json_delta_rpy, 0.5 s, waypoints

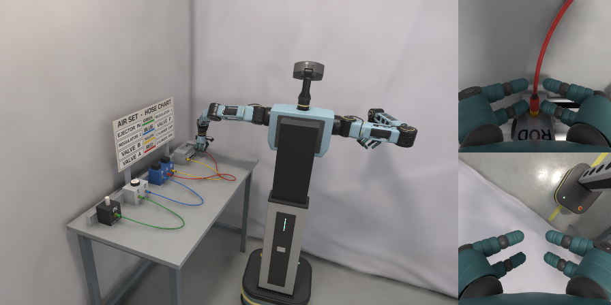R 319 -409 240, 0 0 -100, -50 87 0, 26, tips 19 -21 109, 19 22 109, -19 21 109, -19 -21 109. L 326 666 31, 0 1 -100, -99 11 0, 17, tips 19 18 109, 19 -15 108, -19 -17 108, -19 16 108. Base. Camera -1582 -35 971, 88 23 -42, 27 -96 4

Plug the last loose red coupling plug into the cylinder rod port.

{"right": {"position": {"x": 0.0, "y": 0.3, "z": 0.2}, "rotation": {"roll": 0.0, "pitch": 0.1, "yaw": 0.0}, "grip": 0.24, "thumb": {"thumb_x": 0.0, "thumb_y": -0.7, "thumb_z": 0.1}, "index": {"index_x": 0.0, "index_y": -0.1, "index_z": 0.1}, "middle": {"middle_x": 0.0, "middle_y": -0.1, "middle_z": 0.1}, "ring": {"ring_x": 0.0, "ring_y": 0.1, "ring_z": 0.1}}, "left": {"position": {"x": -2.3, "y": -50.3, "z": 68.9}, "rotation": {"roll": 0.1, "pitch": 0.0, "yaw": -3.0}, "grip": 0.24, "thumb": {"thumb_x": 0.0, "thumb_y": 4.0, "thumb_z": 0.0}, "index": {"index_x": 0.0, "index_y": -6.0, "index_z": 1.0}, "middle": {"middle_x": 0.0, "middle_y": -3.9, "middle_z": 0.9}, "ring": {"ring_x": 0.0, "ring_y": 5.1, "ring_z": 0.6}}, "base": {"forward": 0.0, "left": 0.1, "turn_left": 0.0}}
